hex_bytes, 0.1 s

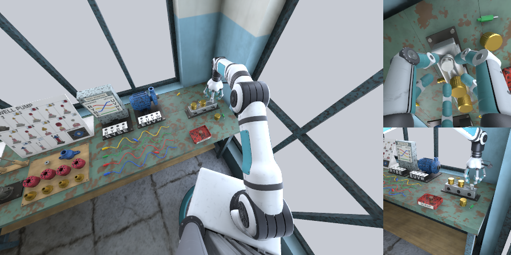R 157 690 694, 0 100 0, -79 0 -62, 53, tips 0 -35 146, 33 -11 147, 20 28 146, -20 28 146, -33 -11 146. Base. Head 18 58. Camera 811, 0 85 52, 100 0 0

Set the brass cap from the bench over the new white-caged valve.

85B81F7D58037FC756A3E800800800800800800800800800800800800800800800800800800800800
